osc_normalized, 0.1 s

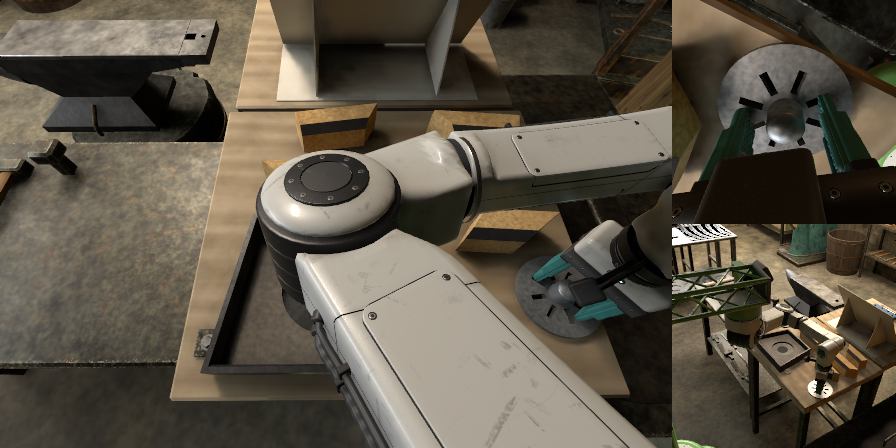R 665 -109 883, 0 0 -100, -74 -67 0, 60. Base. Head 6 62. Camera 506 202 1323, 47 5 -88, 11 -99 0

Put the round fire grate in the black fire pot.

[0.001, -0.002, 0.005, 0.005, 0.006, 0.000, 0.58, 0.000, 0.000, 0.000, 0.000, 0.000]
